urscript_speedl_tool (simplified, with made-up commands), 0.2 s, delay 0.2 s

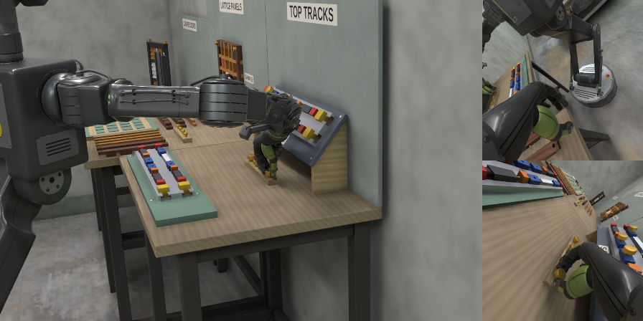R 46 484 1550, 12 98 17, -45 -10 88, 16, tips 16 32 123, 23 63 124, 7 63 125, -10 40 63, -21 39 57. L -556 450 1908, 0 100 0, -20 0 98, 30, tips 15 -24 124, 24 -69 125, 6 -70 125, -10 -40 66, -21 -39 60. Base. Camera 516, -2 28 96, 100 6 0

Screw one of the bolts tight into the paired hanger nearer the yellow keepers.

right: speedl(in_tool([-0.012, 0.007, -0.055, 0.00, 0.00, 0.00]), a=5)
right: rq_move(252)
right: set_thumb([-0.004, -0.037, 0.021])
right: set_index([0.006, 0.020, 0.010])
right: set_middle([0.002, 0.019, 0.012])
right: set_ring([0.000, -0.001, -0.012])
right: set_little([-0.003, -0.005, -0.004])
left: speedl(in_tool([0.000, 0.000, 0.000, 0.00, 0.00, 0.00]), a=5)
left: rq_move(174)
left: set_thumb([0.000, 0.000, 0.000])
left: set_index([0.000, 0.000, 0.000])
left: set_middle([0.000, 0.000, 0.000])
left: set_ring([0.000, 0.000, 0.000])
left: set_little([0.000, 0.000, 0.000])
set_base([0.000, 0.000, 0.00])
